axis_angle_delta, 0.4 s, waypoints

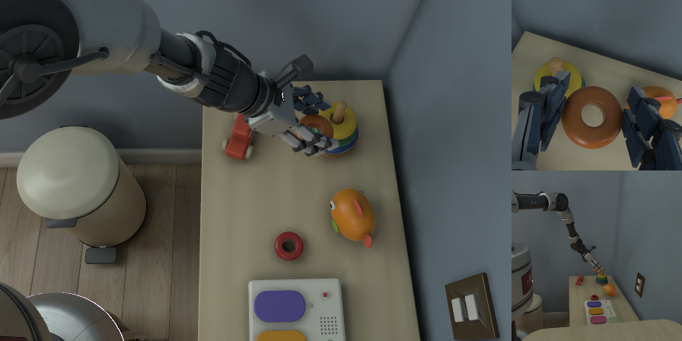R 573 412 176, 69 6 -72, 9 -100 1, 65. Camera 450 51 879, 2 37 -93, 100 -2 1

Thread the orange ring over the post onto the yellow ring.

position: 4.2 5.4 1.3; rotation: 0.03 -0.01 1.00 14.9; gripper: 5.5
